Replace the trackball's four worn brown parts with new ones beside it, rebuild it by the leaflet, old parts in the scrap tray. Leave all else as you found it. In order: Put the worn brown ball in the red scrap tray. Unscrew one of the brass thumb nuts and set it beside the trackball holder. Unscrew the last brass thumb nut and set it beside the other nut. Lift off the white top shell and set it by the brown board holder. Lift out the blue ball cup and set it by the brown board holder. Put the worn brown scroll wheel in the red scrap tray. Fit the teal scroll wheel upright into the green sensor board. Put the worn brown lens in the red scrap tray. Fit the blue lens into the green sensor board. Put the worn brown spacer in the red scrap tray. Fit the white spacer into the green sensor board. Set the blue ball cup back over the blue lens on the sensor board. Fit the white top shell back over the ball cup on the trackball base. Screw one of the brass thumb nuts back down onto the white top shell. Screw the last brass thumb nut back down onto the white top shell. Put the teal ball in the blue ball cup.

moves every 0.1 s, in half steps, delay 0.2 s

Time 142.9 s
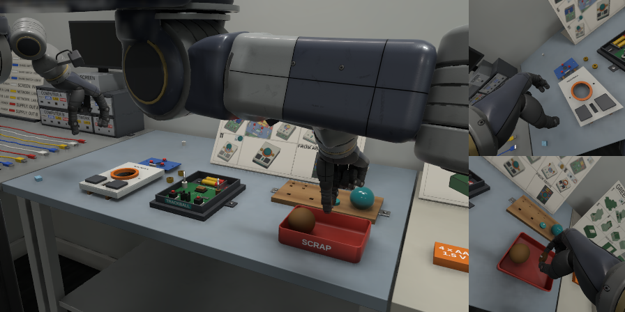C518 R544574410500600500548500588011t515529624i516566625m507545563r490542556l478541552e542510310 L411556481500600500453500412069t515495624i524412626m506411626r490460566l479461560e323503434

hold
hold
R498500499
R496500499
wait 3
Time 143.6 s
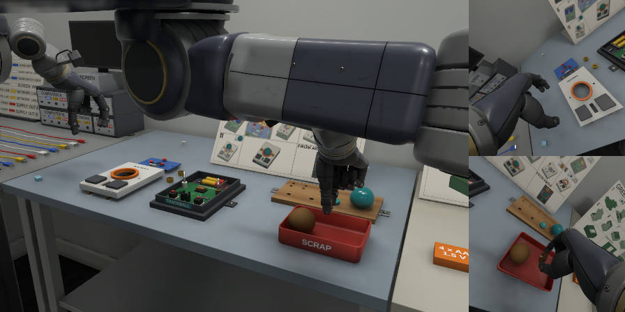C518 R544574410500600500548500588011t515529624i516566625m507545563r490542556l478541552e542510310 L411556481500600500453500412069t515495624i524412626m506411626r490460566l479461560e323503434

R498512499
R498528499
R498542499502498501500
R499550498t501507499i501491498
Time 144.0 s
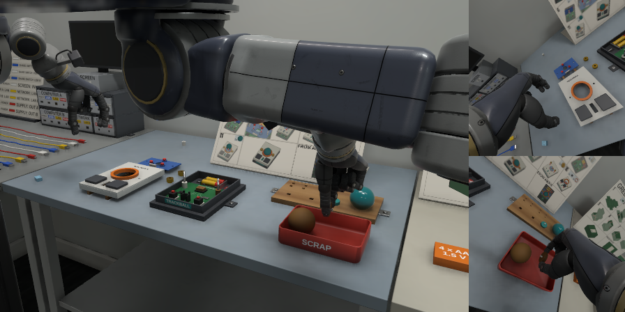C518 R544576410500600500548500588011t515529624i516566625m507545563r490542556l478541552e542511310 L411556481500600500453500412069t515495624i524412626m506411626r490460566l479461560e323503434

R499544498t500502499i500497499
R499530498t500499500i500501500
R498514499t500498500i500503500
Rt500497500i500504500
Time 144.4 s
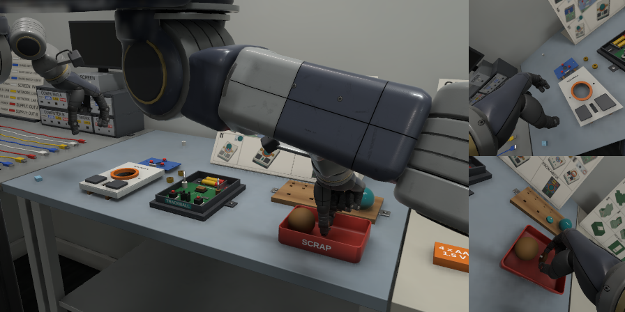C518 R544586410500600500547500588013t515528624i515566625m507545563r490542556l478541552e541520309 L411556481500600500453500412069t515495624i524412626m506411626r490460566l479461560e323503434

Rt500496500i500504500
R499498498t500495500i500504500m500499505r500499502l500499502
Rt500496500m500498507r500498506l500498505
Rm499499509r500500505
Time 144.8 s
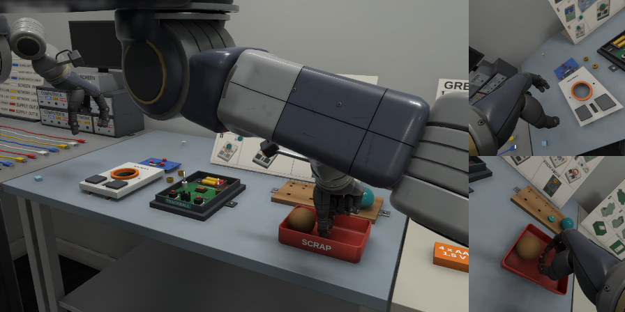C518 R544587410500600500547500588018t515524624i515571625m507545563r490542556l478541552e541521310 L411556481500600500453500412069t515495624i524412626m506411626r490460566l479461560e323503434

R499496498r500500503
R501486498m500501504r500500502l501500502
R501472498r500500502
R500450500m500500502r500500502l501500502e509456505
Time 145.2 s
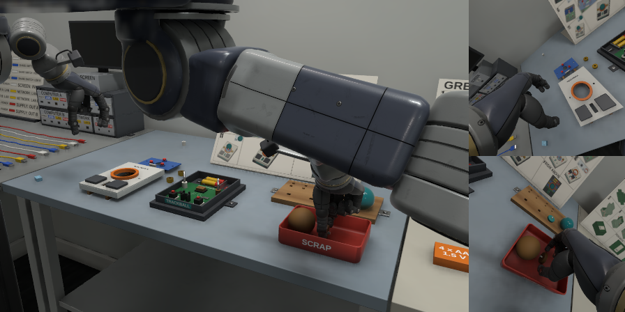C518 R544586410500600500547500588022t515521624i515573625m506543572r490541562l478539557e541521309 L411556481500600500453500412069t515495624i524412626m506411626r490460566l479461560e323503434

R499434504499500498500t500498500i499501500r500500502l500500502e514446510
R502440515495500490500r500500502e526458531
R504458528491500483500i500501500e543472557
R507480540487500475500r500499501
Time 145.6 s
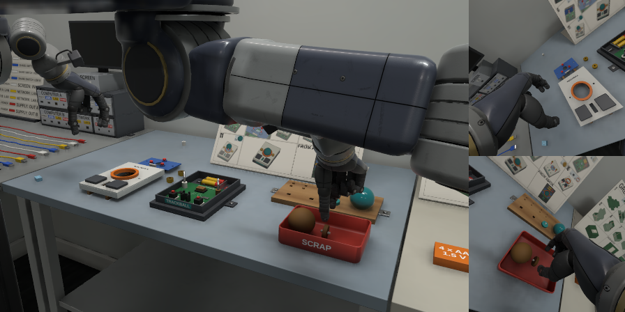C518 R544575411502600500547500588023t515521624i515573625m506543574r490541564l479539559e543513310 L411556481500600500453500412069t515495624i524412626m506411626r490460566l479461560e323503434

R508494548485502468500r500499501
R512500552485502466500
R510500551485500466500
R510500551485500466500
